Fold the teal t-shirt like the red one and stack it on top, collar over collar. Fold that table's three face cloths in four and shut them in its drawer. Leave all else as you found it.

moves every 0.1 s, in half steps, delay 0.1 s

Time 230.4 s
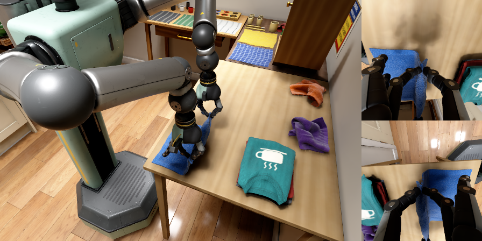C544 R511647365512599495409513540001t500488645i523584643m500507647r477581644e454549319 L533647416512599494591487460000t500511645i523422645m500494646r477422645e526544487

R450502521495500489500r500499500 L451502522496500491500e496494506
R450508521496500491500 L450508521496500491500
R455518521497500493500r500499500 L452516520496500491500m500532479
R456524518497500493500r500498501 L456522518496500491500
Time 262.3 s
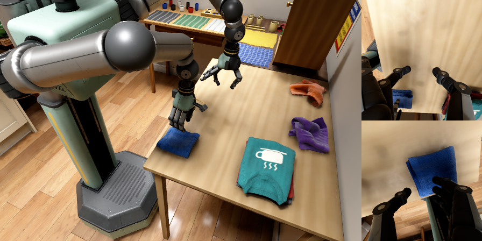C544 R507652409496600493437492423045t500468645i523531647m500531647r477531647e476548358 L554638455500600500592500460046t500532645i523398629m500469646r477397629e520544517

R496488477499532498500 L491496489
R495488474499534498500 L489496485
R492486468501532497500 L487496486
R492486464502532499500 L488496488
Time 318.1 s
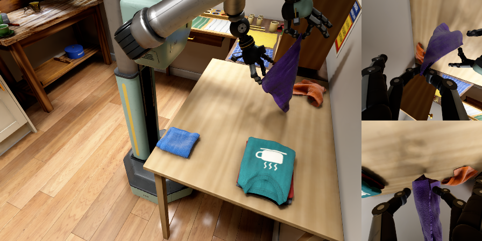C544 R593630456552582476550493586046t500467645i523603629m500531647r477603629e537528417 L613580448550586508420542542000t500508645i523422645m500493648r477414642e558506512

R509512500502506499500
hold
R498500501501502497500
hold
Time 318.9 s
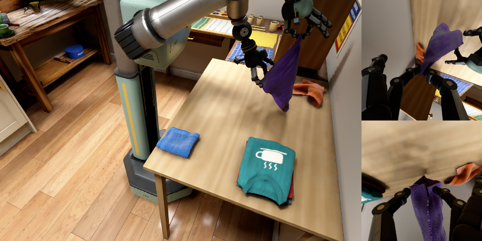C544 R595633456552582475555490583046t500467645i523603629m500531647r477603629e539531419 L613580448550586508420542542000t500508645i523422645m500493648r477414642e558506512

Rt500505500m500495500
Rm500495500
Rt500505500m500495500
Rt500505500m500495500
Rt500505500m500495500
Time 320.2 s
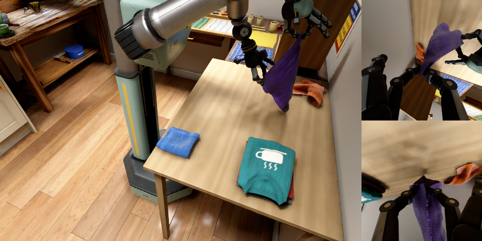C544 R595633456552582475555490583014t500482645i523603629m500514647r477603629e539531419 L613580448550586508420542542000t500508645i523422645m500493648r477414642e558506512

Rt500505500m500494500
Rt500505500m500494500
Rt500505500m500494499
Rt500505500m500494499
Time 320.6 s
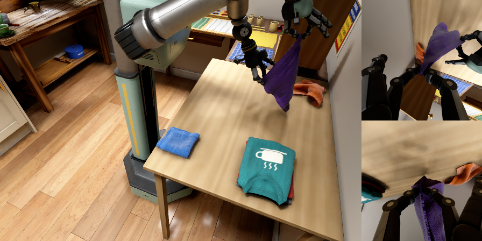C544 R595633456552582475555490583004t500487645i523603629m500508647r477603629e539531419 L613580448550586508420542542000t500508645i523422645m500493648r477414642e558506512

Rt500506499m500493499
Rt500503499m500496498
Rt500512495i500497503m500482492r500497503
Rt500521489i500494505m500470482r500494505
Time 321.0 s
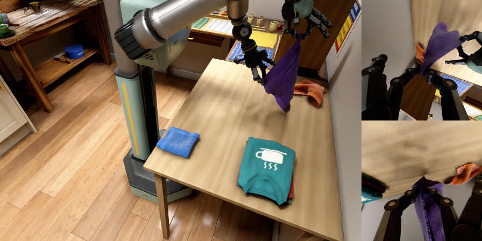C544 R595633456552582475555490583003t500487646i523603629m500507648r477603629e539531419 L613580448550586508420542542000t500508645i523422645m500493648r477414642e558506512

Rt500526486i500494505m500463475r500494505
Ri500494505r500494505
Ri500494505r500494505
Ri500494505r500494505
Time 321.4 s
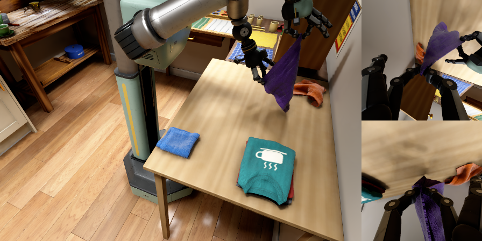C544 R595633456552582475555490583001t500488646i523597634m500507648r477597634e539531419 L613580448550586508420542542000t500508645i523422645m500493648r477414642e558506512

Ri500493505r500493505
hold
hold
Ri500498501r500498501
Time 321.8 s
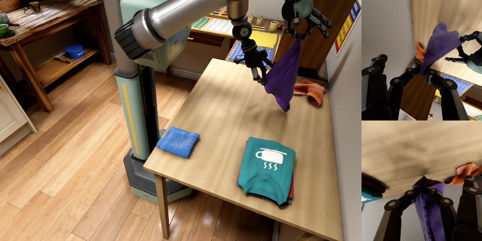C544 R595633456552582475555490583001t500488646i523589640m500507648r477589640e539531419 L613580448550586508420542542000t500508645i523422645m500493648r477414642e558506512

Ri500498501r500498501
Ri500497502r500497501
Ri500497502r500497502
Rr500496502
Ri500499500r500495502
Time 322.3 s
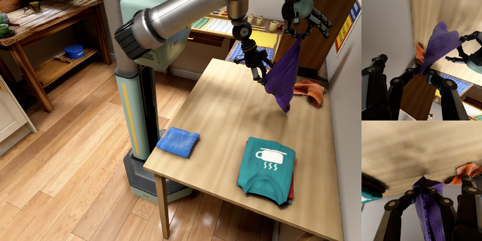C544 R595633456552582475555490583001t500488646i523586642m500507648r477586642e539531419 L613580448550586508420542542000t500508645i523422645m500493648r477414642e558506512

Rr500498501
Rr500497501
Ri500497501r500496502
Ri500496502r500497501
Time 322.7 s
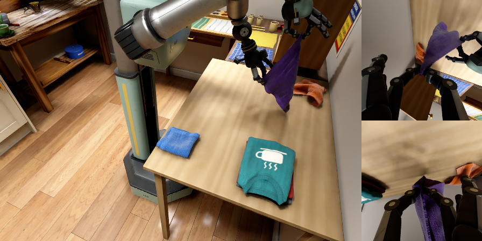C544 R595633456552582475555490583001t500488646i523585642m500507648r477581644e539531419 L613580448550586508420542542000t500508645i523422645m500493648r477414642e558506512

Ri500495502r500497501
Ri500495502
hold
R494498496498496501500 L495498504499502503500
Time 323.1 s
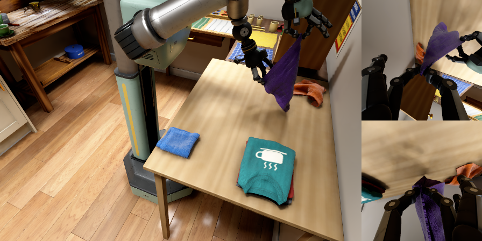C544 R595633456552582475555490583001t500488646i523579644m500507648r477577645e539531419 L613580448550586508420542542000t500508645i523422645m500493648r477414642e558506512

R489496490497490503500e492490486 L494496507497502503500
R485492485497488503500 L493494510495502504500
R482492484495486504500 L492494512495502504500
R481490482495484504500 L493496514493502505500
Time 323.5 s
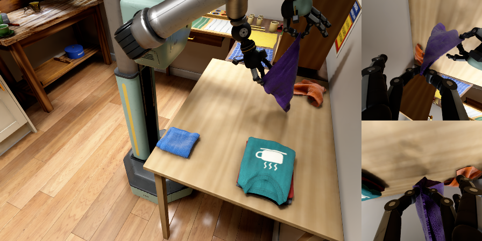C544 R593633453552583477550493587001t500488646i523578645m500507648r477577645e537529416 L613579450547588506419541542000t500508645i523422645m500493648r477414642e559505515

R481490482494484507500 L491498515493502505500
R480488478494482507500 L491498515493504505500
R479486477494480507500 L489496516493504505500
R478484475492478508500 L488498518492504508500
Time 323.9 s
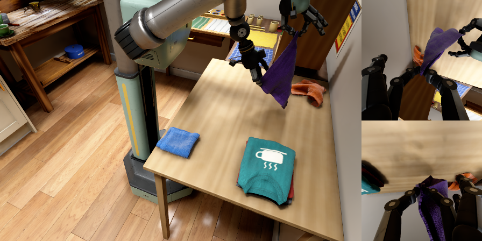C544 R589631449551584480538499593001t500488646i523578645m500507648r477577645e534526410 L611579453544590500418540542000t500508645i523422645m500493648r477414642e562505523

R476484476492478508500 L488500518492504508500
R475484474493476510500 L489500520491504509500
R474482472493476510500e466484458 L487502519491504509500
R474480472491474509500 L485504520491504509500
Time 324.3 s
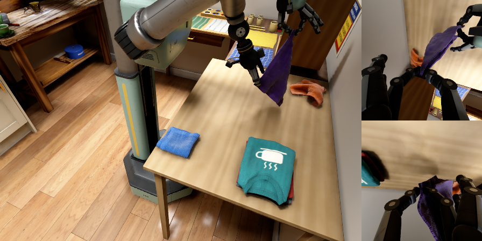C544 R584627443548586484521506598000t500489646i523578645m500507648r477577645e528523400 L609579457538592493417538542000t500508645i523422645m500493648r477414642e565506532

R474480472491474510500 L485506520491504509500
R474478472491474510500 L485506520491504509500
R476478471491472510500 L484508518491506509500
R476476471491470510500 L482510519491506509500
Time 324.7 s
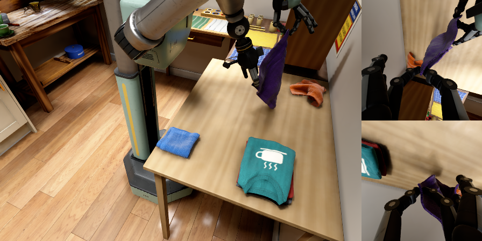C544 R579623437545589488500513599000t500489646i523578645m500507648r477577645e520520392 L606581460532593485416535542000t500508645i523422645m500493648r477414642e568508543

R477476473491472510500 L480512520489504509500e511516545
R477476473491470509500 L479514518489504509500
R477476473494468507500 L479514518491506509500
R477476473494468507500e452500460 L479518518491506510500
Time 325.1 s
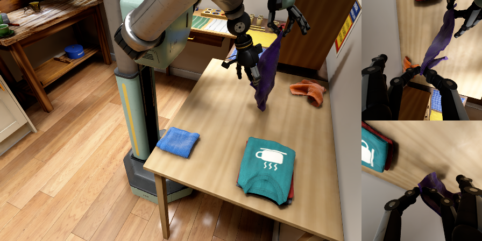C544 R574618431541591492477519595000t500489646i523578645m500507648r477577645e511518383 L602585464525594477416533543000t500508645i523422645m500493648r477414642e570512553

R480476474494468507500e453498468 L480518513490506511500
R481476476494468507500e456500469 L480518513489504509500
R482476479496468506500e458502470 L478520514491504509500
R481478482496470506500 L478520514491504509500
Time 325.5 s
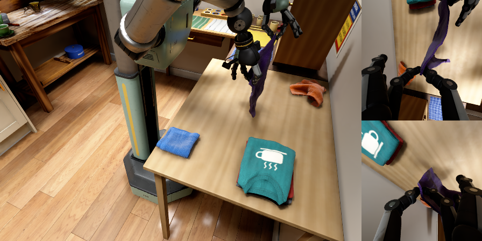C544 R571614426538593497456520587000t500489646i523578645m500507648r477577645e500518375 L598588467518593470415531543000t500508645i523422645m500493648r477414642e573518563

R483476481496470506500 L479520512491504509500
R485478480496472506500 L480520509491504509500
R486478482495474504500 L479520507492506508500
R487480486495476504500 L479520507492504506500
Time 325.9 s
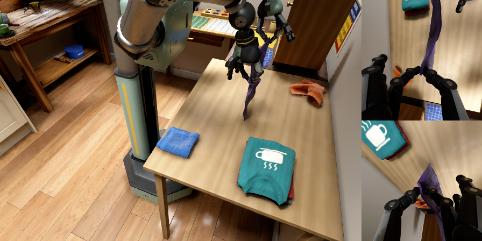C544 R567609422533594503435520573000t500489645i523578645m500507648r477577645e492519370 L593594469511592462415528544000t500508645i523422645m500493648r477414642e575524570

R488482488496478506500 L481518506492504506500
R491482489496478506500 L483516505493504505500
R491482491497480503500 L483516505494504507500
R490484493497482503500 L484516503493502505500
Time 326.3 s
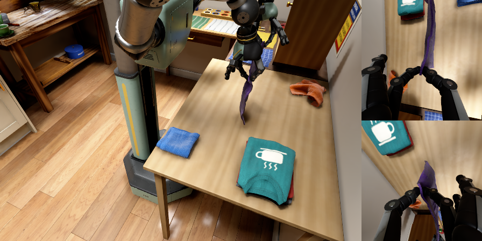C544 R565605419528596506422519560000t500489645i523578645m500507648r477577645e488519368 L590598470506590457415527545000t500508645i523422645m500493648r477414642e576529575

R490486493497484503500 L484514503495502504500
R493486494497486503500 L486512504495502504500
R496488495498488501500 L488510503497502503500
R497494499498492501500 Le499500503
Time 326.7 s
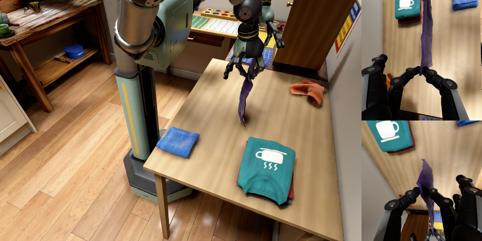C544 R564602418525596507416518550000t500489645i523578645m500507648r477577645e486518368 L587601471502589453415526546000t500508645i523422645m500493648r477414642e577533579

R497498499 L496500500
hold
hold
hold
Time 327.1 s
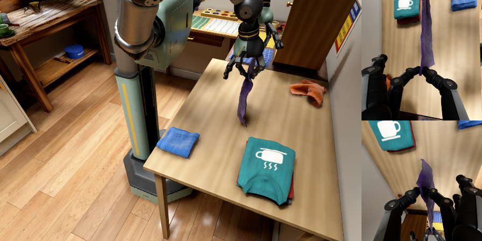C544 R563602417525597507414518548000t500489645i523578645m500507648r477577645e485518368 L586602471501589454415525546000t500508645i523422645m500493648r477414642e577533579

hold
B499500500
B491500500
B479500500
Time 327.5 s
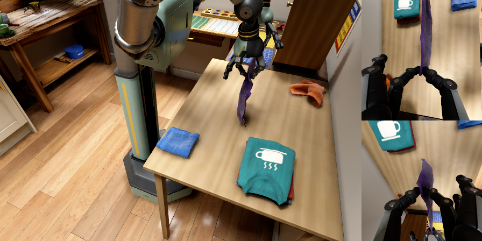C544 R563602417525597507414518548000t500489645i523578645m500507648r477577645e485518368 L586602471501589454415525546000t500508645i523422645m500493648r477414642e577533579

B466500500
B454500500
B446500501
B441500501
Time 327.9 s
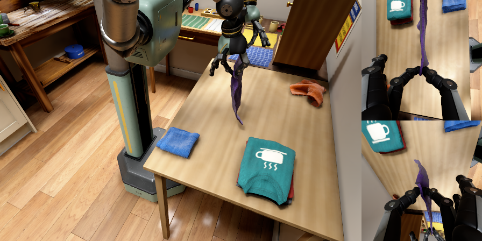C544 R548602424525597507414518548000t500489645i523578645m500507648r477577645e472518373 L571602477501589454415525546000t500508645i523422645m500493648r477414642e564533585

B438500500
B438500500
B441500501
B447500501
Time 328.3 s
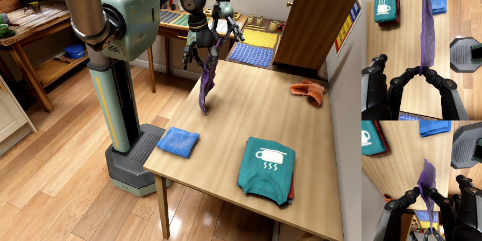C544 R524602435525597507414518548000t500489645i523578645m500507648r477577645e449518384 L547602488501589454415525546000t500508645i523422645m500493648r477414642e540533595

B456500500
R502500499 B467500500
B478499500
hold
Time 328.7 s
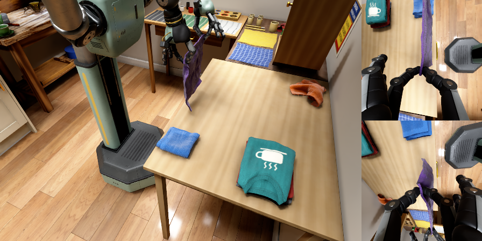C544 R507601443525597507414519548000t500489645i523578645m500507648r477577645e431518392 L530601496502588453415526546000t500508645i523422645m500493648r477414642e522533603

hold
hold
hold
hold
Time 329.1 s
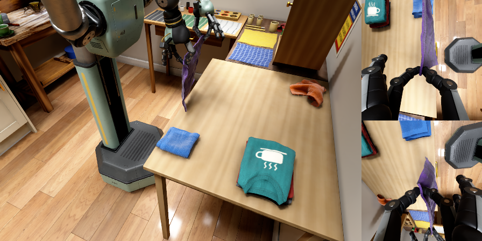C544 R508602442524597507414518548000t500489645i523578645m500507648r477577645e429518393 L530602495501589454415525546000t500508645i523422645m500493648r477414642e520533604

hold
hold
hold
hold
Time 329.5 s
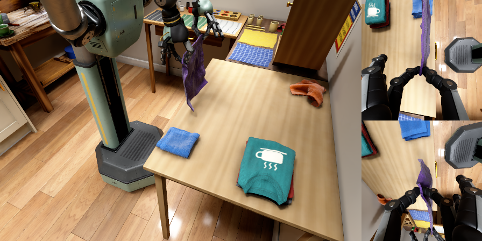C544 R506601443525597507414519548000t500489645i523578645m500507648r477577645e429518393 L529602496502589453415526546000t500508645i523422645m500493648r477414642e519533604

hold
hold
R485498505501498502500 L485498506
R475500509501496506500 L476500510
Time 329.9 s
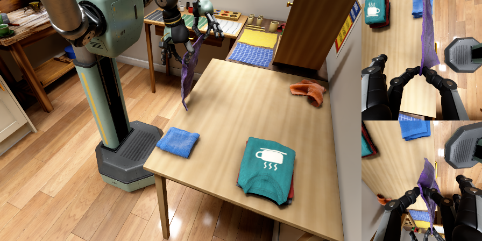C544 R506602443525597507414518548000t500489645i523578645m500507648r477577645e429518393 L529602496501589454415525546000t500508645i523422645m500493648r477414642e520533604

R472502510501496508500 L473502512499502503500e507524512
R473504512502496510500 L473504512e526552508
R474506511502496510500 L473508514e540580502
R478510510501496508500 L479510511501500502500e545588493
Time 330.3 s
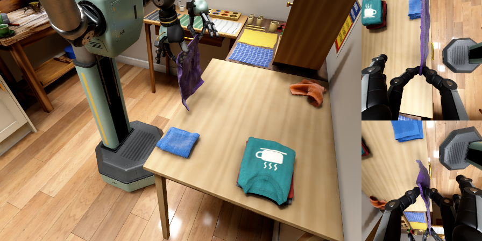C544 R501602445518598509412512546000t500489645i523578645m500507648r477577645e428518392 L523603498500588453415525546000t500508645i523422645m500493648r477414642e521539607

R479514507 L482514510e546592484
R481516506501498502500 L483516505500502500500e543594474
R481518506501498502500 L483518505e540600467
R484526507 L485526506498500501500e523584477
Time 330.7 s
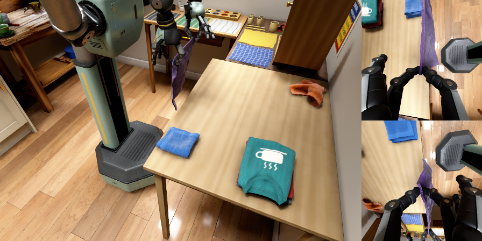C544 R497606446515598510411509544000t500489645i523578645m500507648r477577645e428519392 L520606500499589453415524547000t500508645i523422645m500493648r477414642e531559604

R485538506 L489538505e509562492
R493546503 L492544501e500532504
R501548497 L499544498e494514507
R508546494 L507544495e495504513
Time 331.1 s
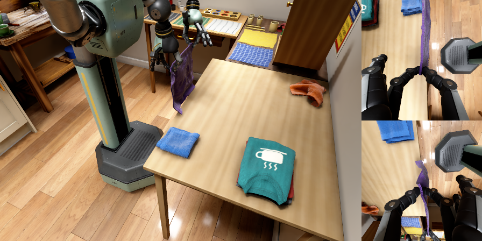C544 R495615447515598510410509544000t500489645i523578645m500507648r477577645e431522390 L518615501499588453415524547000t500508645i523422645m500493648r477414642e534572602

R516542493500500500500 L515544494e493502510
R524538490 L524538490e497500503
R531532486 L529532487e499498498
R533528486 L533526486e500492496
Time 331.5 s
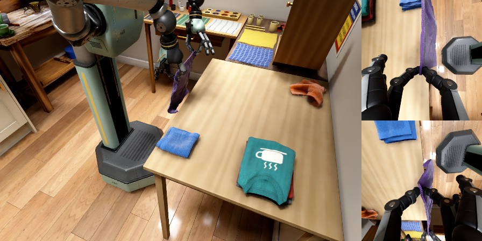C544 R499624445514598510410508544000t500489645i523578645m500507648r477577645e437525390 L523624499499588453415524547000t500508645i523422645m500493648r477414642e533573604

R535524485 L535524485e503498492
R536524482 L538522483
R538524481 L536524482
R537524484 L534524483
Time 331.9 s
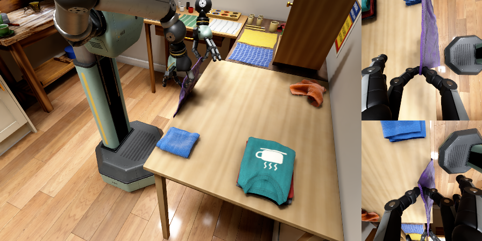C544 R508630442514598510410508544000t500489645i523578645m500507648r477577645e443529390 L531630495498588453415523547000t500508645i523422645m500493648r477414642e533573602

R535526485 L535526485
R533526486 L535526485
R533526486 L534526483
R534526483 L535526485
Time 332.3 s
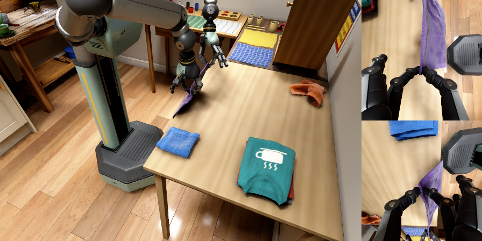C544 R516636438514598510410508544000t500489645i523578645m500507648r477577645e449533391 L539636492498588453415524547000t500508645i523422645m500493648r477414642e535576599

R536526482e530532500 L535526485
R537526484e530536500 L534526483
R535528485e528528505 L534526483
R535526485 L535526485
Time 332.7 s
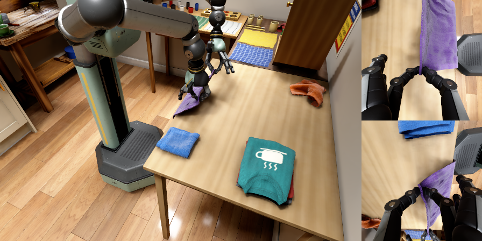C544 R524642434514599510410508544000t500489645i523578645m500507648r477577645e455539391 L547642488498588453415523547000t500508645i523422645m500493648r477414642e537579595

R535522485 L535524485
R536522482 L537524484
R536524482 L537522484
R537524484 L536522482
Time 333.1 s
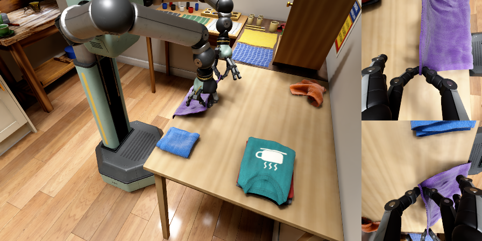C544 R533648431514599510410508544000t500489645i523578645m500507648r477577645e460543393 L556648485499588453415524547000t500508645i523422645m500493648r477414642e538582590

R537522484e527536508 L536522482
R538520483e527538508 L538520483
R538520481 L538518483
R540518482 L538518481
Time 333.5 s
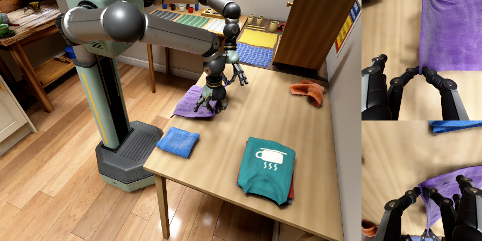C544 R541653427514598510410508544000t500489645i523578645m500507648r477577645e466550395 L565653481499588453415524547000t500508645i523422645m500493648r477414642e540584585

R538516483 L538516483e508500464
R540514482 L540514482e510496458
R540512482 L539512480500498500500
R533508486 L532508484
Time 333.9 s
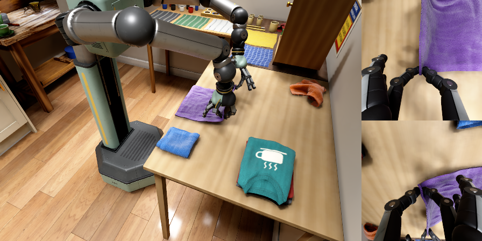C544 R551657423514598510410508544000t500489645i523578645m500507648r477577645e472554399 L574657477499588453415524547000t500508645i523422645m500493648r477414642e541584577

R521504489 L522504490
R511500495 L511500495
R502498499
hold
